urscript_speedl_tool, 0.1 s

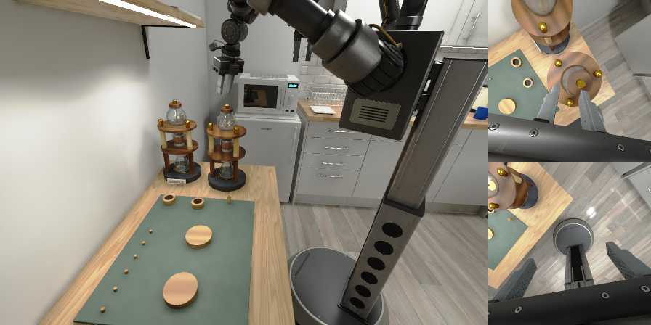R 241 35 996, 0 100 0, 61 0 79, 110. L -74 154 891, -20 95 22, 75 0 66, 31. Base. Camera 1361, 2 47 88, 100 -3 0

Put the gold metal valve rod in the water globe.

speedl(in_tool([0.000, 0.000, 0.000, 0.00, 0.00, 0.00]), a=5) # right
rq_move(0) # right
speedl(in_tool([-0.107, -0.169, -0.053, 0.00, 0.00, 0.00]), a=5) # left
rq_move(94) # left
set_base([0.000, 0.000, 0.00])
